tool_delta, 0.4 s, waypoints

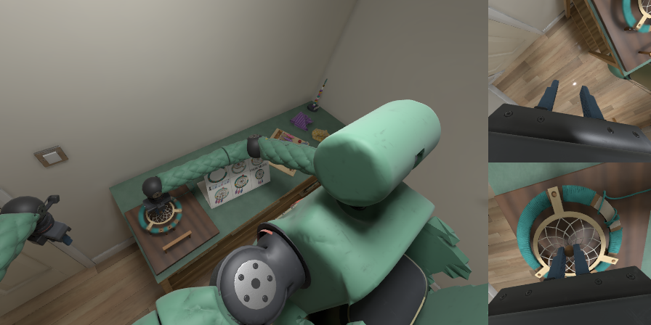R -243 1025 498, 0 100 0, 78 0 62, 16. L -498 844 275, 0 100 0, 98 0 -19, 42. Base. Camera 1130, 12 76 64, 99 -16 0

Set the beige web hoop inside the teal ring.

R500500509500500500484 L500500500 B500500500
